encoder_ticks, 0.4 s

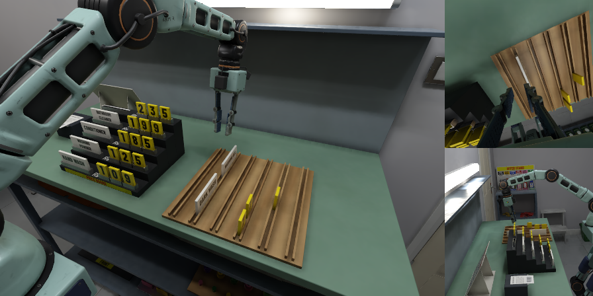R joints 15 50 6 54 -5 87 -2, 610 -139 167, -18 2 -98, -15 -99 1, 30. Torso joints 372. Base. Camera -7 -391 505, 78 32 -53, 39 -92 1
2223,2618,2111,2658,1987,3035,2027,30,372,0,0,2048

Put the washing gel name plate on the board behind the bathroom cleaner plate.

2240,2679,2112,2641,1957,3007,1928,30,372,0,0,2048
